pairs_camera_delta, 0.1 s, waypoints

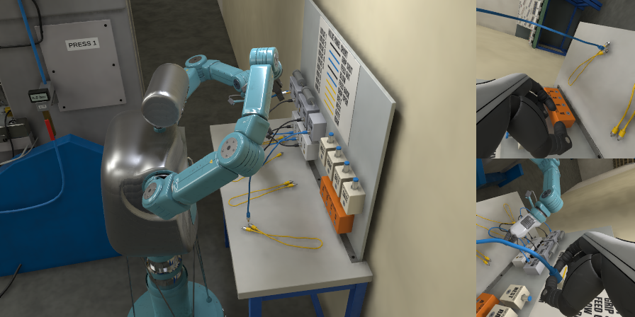R 137 -195 1437, 48 65 58, -14 -60 79, 3, tips 19 33 107, 19 57 107, 7 45 63. L 119 -91 1728, 49 65 59, -14 -60 78, 12, tips 17 -28 106, 17 -66 108, 7 -44 74. Base. Camera 1245, -2 -79 -61

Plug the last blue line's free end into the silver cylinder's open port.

R: position x=+0 y=-2 z=+1 rotation rx=-0.1 ry=+0.0 rz=+0.1 grip=-3 thumb thumb_x=+0 thumb_y=+9 thumb_z=-5 index index_x=+1 index_y=-7 index_z=-4 middle middle_x=+0 middle_y=+0 middle_z=+0 | L: position x=+0 y=+0 z=+1 rotation rx=-0.1 ry=+0.0 rz=+0.0 grip=+1 thumb thumb_x=+0 thumb_y=+0 thumb_z=+0 index index_x=+0 index_y=+1 index_z=-1 middle middle_x=+0 middle_y=+0 middle_z=+0 | base forward=-3 left=-20 turn_left=+0.0
